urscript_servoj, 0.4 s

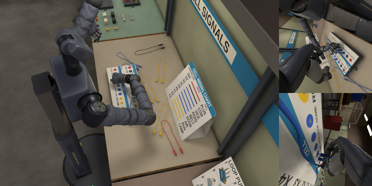R joints 56 7 -88 88 -72 44 51, 334 230 74, 18 79 -59, -98 22 0, 0, tips 16 36 106, 18 56 109, 7 45 62, -10 43 55, -22 42 50. L joints 139 13 111 114 48 99 -45, 299 421 290, 51 -25 -82, 40 91 -3, 14, tips 18 -27 106, 17 -67 108, 7 -44 74, -10 -41 66, -21 -39 59. Torso joints 753. Base. Camera -10 -879 1385, 26 55 -79, 91 -42 1
servoj([0.9789, 0.1152, -1.5427, 1.5404, -1.2518, 0.7627, 0.8873]) # right
rq_move(255) # right
set_thumb([0.016, 0.036, 0.106]) # right
set_index([0.018, 0.056, 0.109]) # right
set_middle([0.007, 0.045, 0.062]) # right
set_ring([-0.010, 0.043, 0.055]) # right
set_little([-0.022, 0.042, 0.050]) # right
servoj([2.4345, 0.2285, 1.9374, 1.9813, 0.8389, 1.7310, -0.7941]) # left
rq_move(219) # left
set_thumb([0.018, -0.027, 0.106]) # left
set_index([0.017, -0.067, 0.108]) # left
set_middle([0.007, -0.044, 0.074]) # left
set_ring([-0.010, -0.041, 0.066]) # left
set_little([-0.021, -0.039, 0.059]) # left
set_torso([0.753])
set_base([0.000, 0.000, 0.0000])

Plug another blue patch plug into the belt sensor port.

servoj([0.9598, 0.1153, -1.5374, 1.5167, -1.2331, 0.7774, 0.8613]) # right
set_thumb([0.020, 0.058, 0.092]) # right
set_index([0.023, 0.035, 0.093]) # right
set_middle([0.007, 0.046, 0.062]) # right
set_ring([-0.010, 0.044, 0.055]) # right
servoj([2.4342, 0.2272, 1.9382, 1.9808, 0.8397, 1.7316, -0.7923]) # left
set_thumb([0.018, -0.026, 0.107]) # left
set_middle([0.007, -0.043, 0.074]) # left
set_little([-0.021, -0.040, 0.059]) # left
set_base([0.000, 0.000, -0.0001])
